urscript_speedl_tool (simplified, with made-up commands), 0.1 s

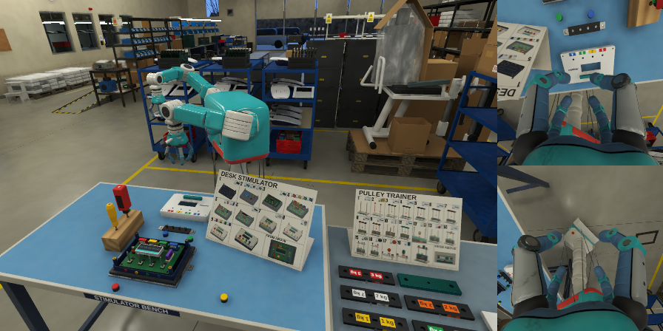R -553 478 1651, 1 100 0, 92 -1 39, 72, tips 0 -43 123, 43 0 123, 0 43 123, -43 0 123. L -296 492 1029, 0 100 1, -91 0 -41, 42, tips 0 28 123, 28 0 123, 0 -28 123, -28 0 123. Base. Camera 800, -1 45 89, 100 2 0

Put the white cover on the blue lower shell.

right: speedl(in_tool([0.000, 0.000, 0.000, 0.00, 0.00, 0.00]), a=5)
right: rq_move(110)
right: set_thumb([0.000, 0.000, 0.000])
right: set_index([0.000, 0.000, 0.000])
right: set_middle([0.000, 0.000, 0.000])
right: set_ring([0.000, 0.000, 0.000])
left: speedl(in_tool([-0.128, -0.063, 0.225, 0.00, 0.01, -0.11]), a=5)
left: rq_move(169)
left: set_thumb([0.000, 0.000, 0.000])
left: set_index([0.000, 0.000, 0.000])
left: set_middle([0.000, 0.000, 0.000])
left: set_ring([0.000, 0.000, 0.000])
set_base([0.000, 0.000, 0.00])
